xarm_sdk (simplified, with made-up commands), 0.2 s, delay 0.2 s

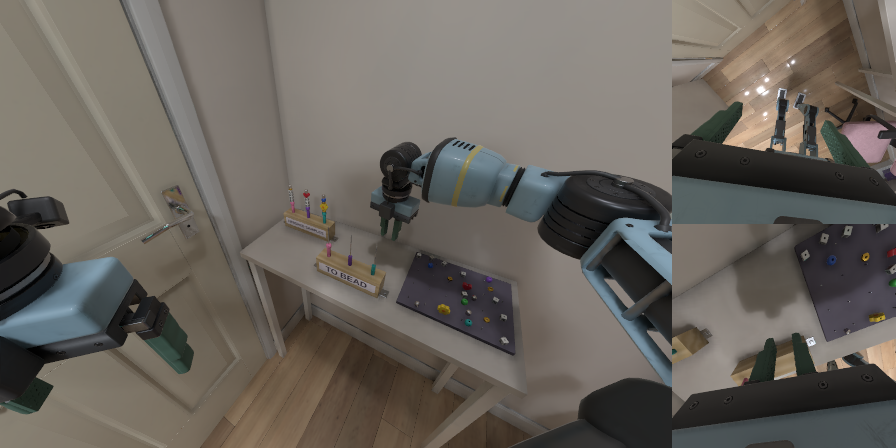R 625 -289 945, 3 -4 -100, -83 -55 0, 23. L 329 160 1097, 0 0 -100, 0 -100 0, 110. Base. Camera 195 -22 1335, 78 -20 -60, -25 -97 0
right.set_servo_cartesian([625.3, -289.2, 944.7, -179.8, -2.8, -56.3])
right.set_gripper_position(180)
left.set_servo_cartesian([329.1, 159.6, 1097.2, 179.9, 0.0, 0.0])
left.set_gripper_position(850)
base.move(0.0, 0.0, 0.0)

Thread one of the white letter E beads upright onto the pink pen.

right.set_servo_cartesian([601.6, -386.1, 904.1, -180.1, -4.4, -64.6])
left.set_servo_cartesian([329.1, 159.7, 1097.1, 180.0, 0.0, 0.0])
